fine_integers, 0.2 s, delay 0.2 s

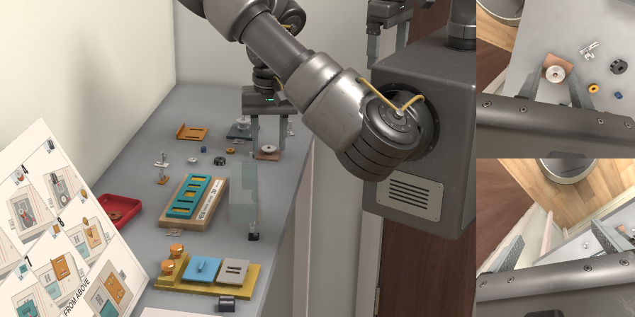R 273 -160 1051, 0 0 -100, 0 100 0, 110. L 422 44 889, 0 0 -100, 78 63 0, 44. Base. Camera -437 1256 1562, 55 -71 -43, -79 -61 -1
27304,-16015,105134,-16,31412,33,11000,42176,4446,88888,13569,28305,-24,4378,0,0,0

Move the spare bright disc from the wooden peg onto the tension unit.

27297,-16022,105135,-15,31410,32,11000,42174,4441,88895,13568,28305,-21,0,10,0,1
